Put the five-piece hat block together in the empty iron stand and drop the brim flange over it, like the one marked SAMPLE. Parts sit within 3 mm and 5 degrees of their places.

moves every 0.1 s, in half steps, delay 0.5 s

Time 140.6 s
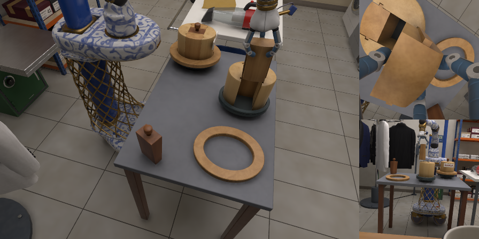C550 R567608422518598497473502404054t500452647i524516645m475515644e497551479

R500512500
R498510500
R497508503
R494504501
R494502501
R498502500502500501500
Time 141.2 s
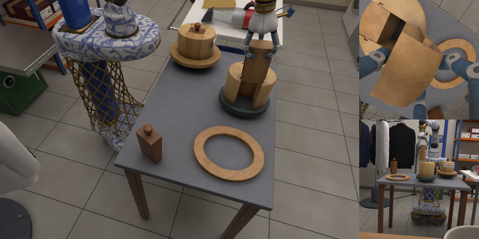C550 R567611422519598497473502404054t500452647i524516645m475515644e497550480

R504502499503500505500
R508504498502500508500
R508504498502500508500
R504502499
hold
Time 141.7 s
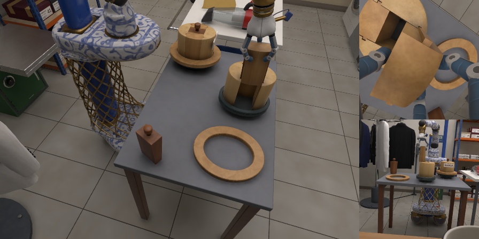C550 R567614422519598497473502404054t500452647i524516645m475515644e497550481

hold
hold
hold
R502510500502500501500
R504524499503500503500
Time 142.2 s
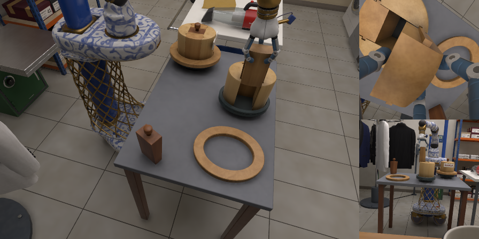C550 R568615421514599499473502404054t500452647i524516645m475515644e499556477

R503536497501500504500
R502540500
R500552500500500502500
R500566500
R500572500e515522509
R498572500
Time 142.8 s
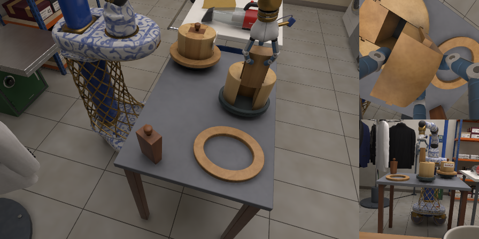C550 R569618421513599500473503404055t500452647i524516645m475515644e500558476

R498566500
R498560500
R498542500
R498528500
R498520500
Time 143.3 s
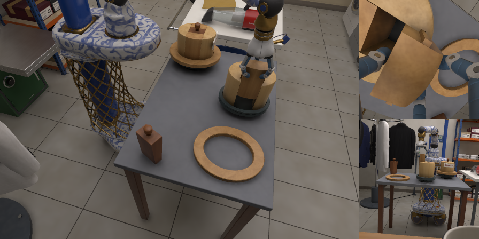C550 R569634421511599500473503404055t500452647i524516645m475515644e503563476

R500518500
R500510500
hold
hold
R498500500t500523495i496489497m504491498
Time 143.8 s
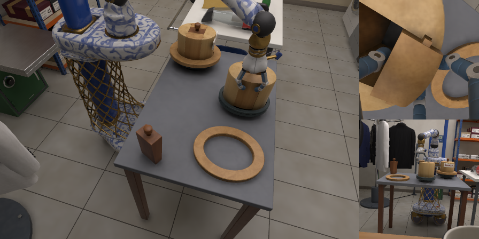C550 R569648421511599500473503404055t500452647i524516645m475515644e505568477

Rt500508499i499496499m501496499
R500498500t500499500i501500500m499500500
R500496500t500499500i501500500m498500500
Rt500498500i502500500m498500500
R500494500t500498500i503500500m497500500
R500486500t500495500i508503501m492503501
R498474500t500490500i520510501m480510501
R498448500t500489500i521511501m480511501
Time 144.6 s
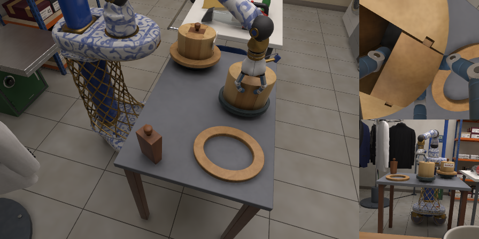C550 R569651421511599500473503404056t500451646i524517645m475516645e506569476

R493428496500502500500t500494500
R457438475500512500500t500499500m493504500
R419458454500524500500t500503500i503501500
R395476441502530500500t500504500
R388486437502532500500t500504500e469456493
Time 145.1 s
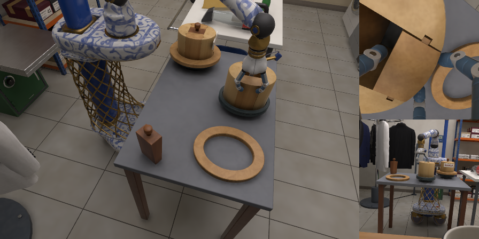C550 R569648421511599500473503404074t500444647i533521646m465520646e505568477

R385492435500534502500t500503500
R385492435500536502500
R383492436500534500500
R383492436500534500500
R385492435500534500500
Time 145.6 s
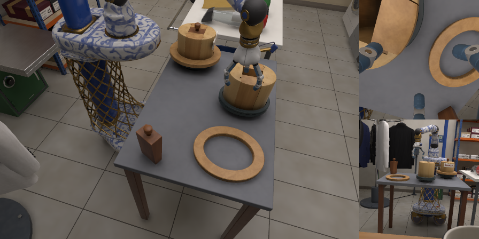C550 R555635413512599498459504409099t500440647i549528646m451529646e499555477

R387492435500534500500
R385492435500534500500
R383494436500534500500
R386494437501534498500e471506456
R388494439501532498500
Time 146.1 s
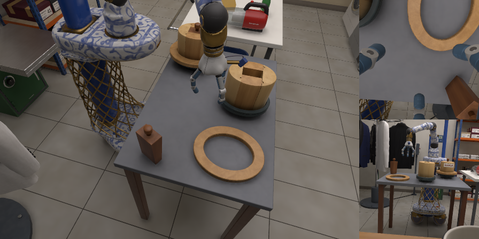C550 R524633396512599495433505426098t500443647i549528646m451529646e490547472

R398494443500530498500
R410494450500526500500
R431494463500520500500
R455496474498514500500
R479498489
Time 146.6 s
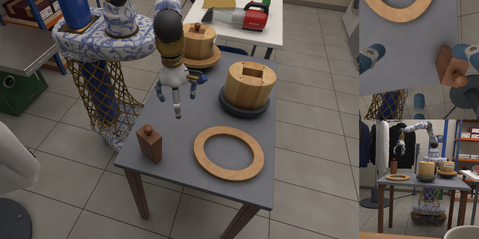C550 R494631379512599492413507450098t500443647i549528646m451529646e481546461

R493500498500502500500
hold
hold
R502518501496500501500t500502500i497498500m503498500
R502536501495500503500t500508500i492495500m508495500
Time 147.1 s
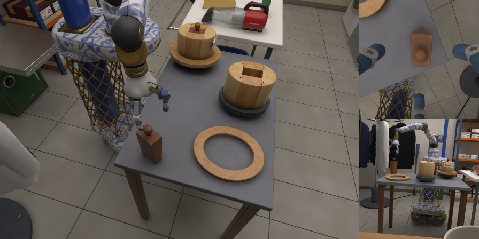C550 R473630367511599490405508470098t500443647i549528646m451529646e474548451

R502548501t500511500i489494500m511494500
R502548501497502503500t500509500i489494500m511494500
R500546502t500509500i490494500m510494500
R502544501498500500500t500510500i496497500m504497500
R500542500t500505500i496498500m504497500
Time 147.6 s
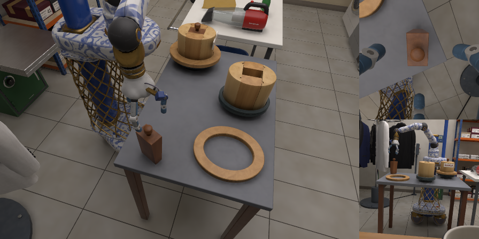C550 R472631367511599489405507471097t500443647i548528646m451528646e474548451

R500534500i499500500m501500500
R500518500t500505499i492495499m508495499
Rt500502500i499499500m502499500
R498500500t500508498i491495498m509495498
Rt500499500i502501500m498501500
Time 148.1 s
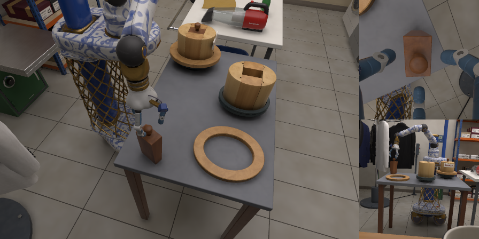C550 R472644367509599487404505471065t500459647i534520646m465520646e476552450

Rt500501501i499500501m501500501
Rt500503501i498499501m502499501
hold
Rt500505500i496498500m504498500
Rt500505500i496498500m504498500
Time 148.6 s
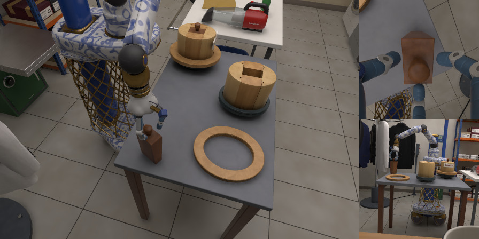C550 R472648367509599487404505471053t500465646i529517646m471517646e477554449

Rt500505500i496498500m504498500
Rt500505500i496498500m504498500
Rt500505500i496498500m504498500
Rt500505500i496497500m504497500
Rt500505500i496497500m504497500
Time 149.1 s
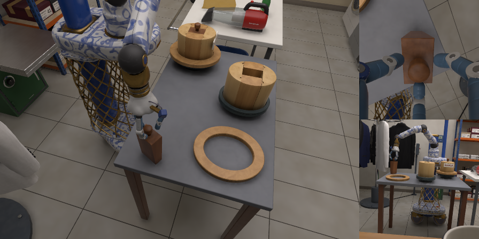C550 R472648367509599487404505471044t500469647i526515646m474515646e477554449

Rt500505500i496497500m504497500
Rt500499500i496498500m499500500
Rt500507497i492495496m509495496
Rt500521489i476486484m525486484
Rt500527485i471483478m531482478
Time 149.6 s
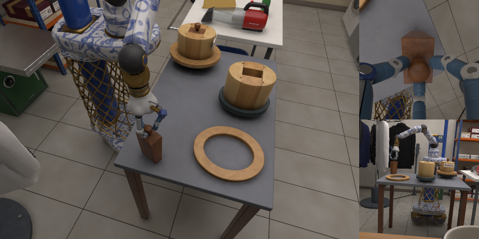C550 R472648367509599487404505471030t500478647i520512646m480512646e477554449

Rt500525486i472484480
Rm529482480
R500496500
R500492500
R500486500
R500478500
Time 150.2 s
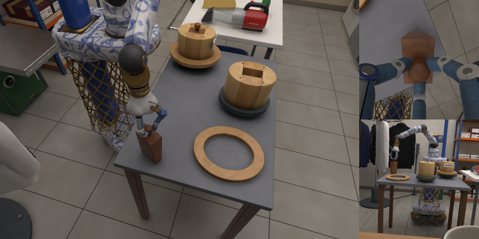C550 R472648367509599487404505471023t500481646i516510646m483510646e477554449

R500464502
R500448502t500527484i469481476m532480476e499484515
R502430500t500530481i466479471m535478471
R502422501t500533478i463478467m538477467
R502430501
R505450503m537477467
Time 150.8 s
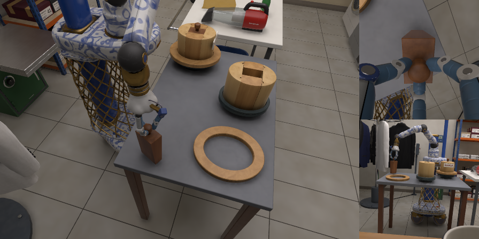C550 R472646367509599487404505471023t500481646i516510646m483510646e477553449

R504474501
R500490502
hold
hold
R502476501500498500500
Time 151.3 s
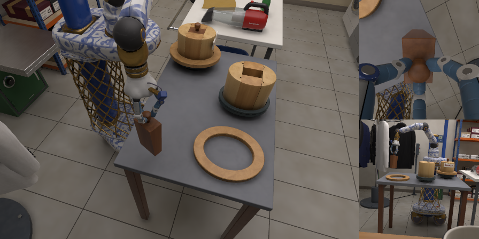C550 R473630367509599487404505471022t500481646i516510645m483510646e475547454

R508450506
R525426519500496498500
R545420534500494498500
R568434549500490498500
R585454562500488498500
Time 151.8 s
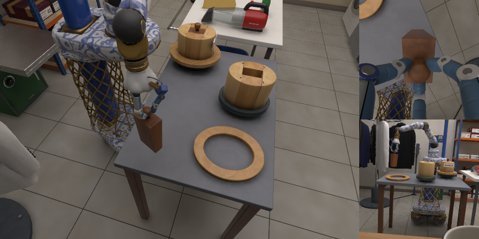C550 R473626368509599487404505471022t500481646i516510645m483510646e475546454

R595468569501488498500e525478562
R596472571501488498500
R596476571500486498500
R595474569500486498500
R596474571501486498500t500532479i464477468m537476467
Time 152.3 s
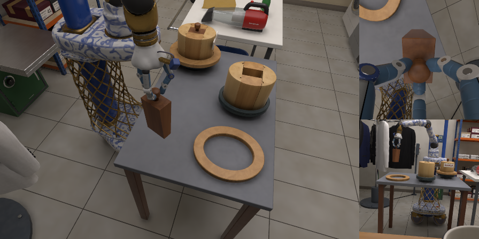C550 R482610374511599487406505466022t500481646i516510645m483510646e475539463

R595474569501486498500
R594476572499486496500
R596476571499486496500
R596474571499486496500
R595474569500488498500
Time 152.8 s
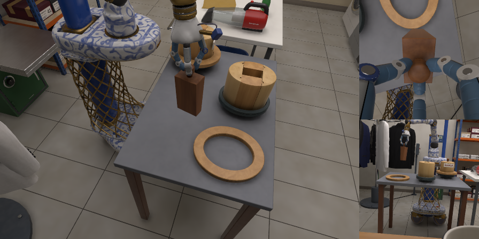C550 R507603393514598488411507455022t500481646i516510645m483510646e480534479

R593476570499488496500
R596476571499486496500e527518524
R596476571499486496500
R593478570499486496500
R588482565499488496500i465476468
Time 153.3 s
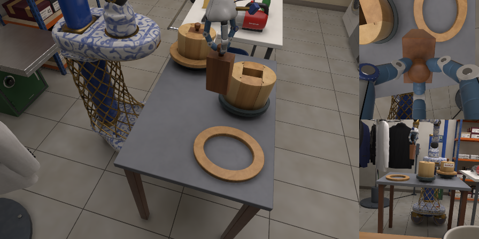C550 R533597411517598489417508444022t500481646i516510645m483510646e483533489

R578492557499488496500
R553512539
R524528521
R506520507
R500506502500498498500
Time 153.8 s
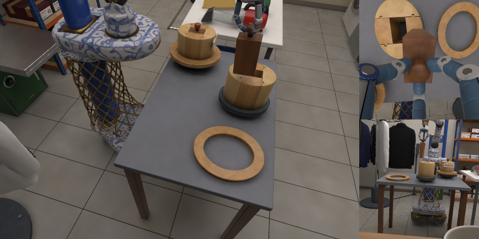C550 R558591430520597490425509435022t500481646i516510645m483510646e490537495

hold
hold
R495504497502498500500
R492514494502498501500
R495518495
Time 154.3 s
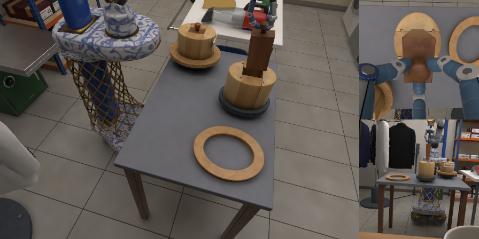C550 R570594439522597490429509431022t500481646i516510645m483510645e495542497

R498518499
R495512503
R490506502
R492502502500500500500
R496502501500500502500
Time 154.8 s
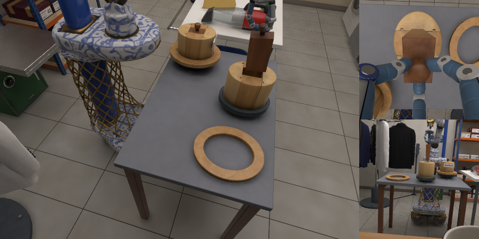C550 R570596439522597492430510430022t500481646i516510645m483510645e495542496

R506502499501500506500
R515504494502500510500
R521504493505500511500
R517506494504500509500i465475467
R510502498501500506500
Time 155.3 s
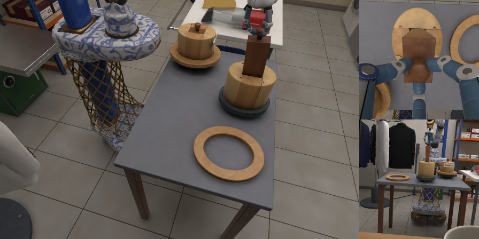C550 R568600439522597492430510430022t500481646i516510645m483510645e494541498

R502500500500500502500
hold
hold
R502508500500500502500
R506522499501500504500
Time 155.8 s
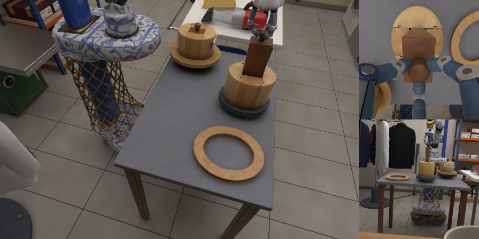C550 R572601438514599494429506430022t500481646i516510645m483510645e499549491

R506536499501500504500
R504542499501502504500
R500554500
R500566500500500500500
R498570500
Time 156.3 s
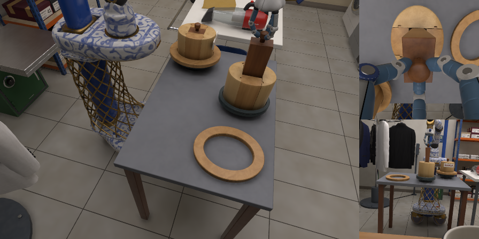C550 R572602438512599495429505430022t500481646i516509645m484510645e500551489

R499570502e513516518
R498564500
R498556500
R498540500i465476468m536476468
R500528500
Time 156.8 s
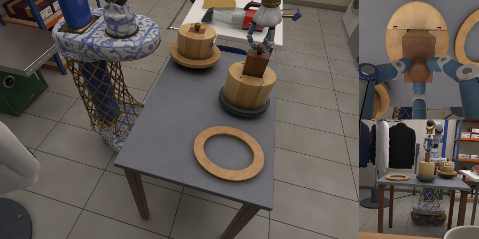C550 R573616437509599495428504430022t500481646i516509645m484510645e503556490

R500520500
R498518500
R498510500
hold
hold
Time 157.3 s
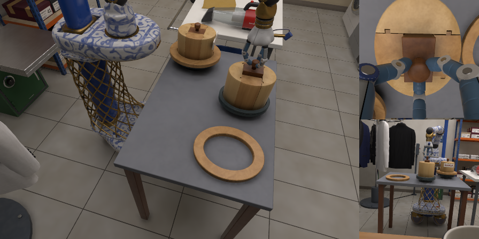C550 R573633437510599495429504430022t500481646i516509645m484510645e506560492

R500498500t500526485i471481478m529481478
Rt500509496i489492494m511492494
R498496500t500499500i500500501m500500501
R498494500t500499500i501501500m499501500
Rt500499500i501501500m499501500
R500496500t500499499i501501499m499501499
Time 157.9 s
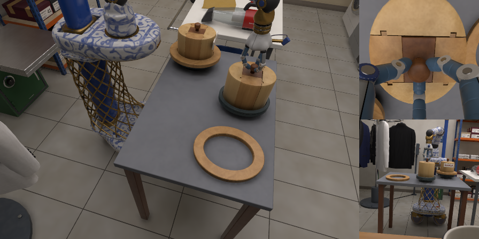C550 R573637437510599495429504430022t500481646i516509645m484510645e507561493

R500496500t500495499i504503499m495503499
R500494500t500488500i511506499m490505500
R500484500t500484501i515508500m486508501
R498470499t500483501i516509501m484509501
R495444495500502500500
R486430485502508500500m493504500
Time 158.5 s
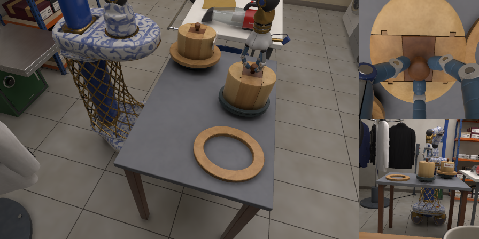C550 R573636437510599495429504430028t500477646i519511646m482511646e506561493

R459456459504524499500
R432494430506540499500
R415524414506548499500
R410538411506550499500e492500469
R410544411504550501500
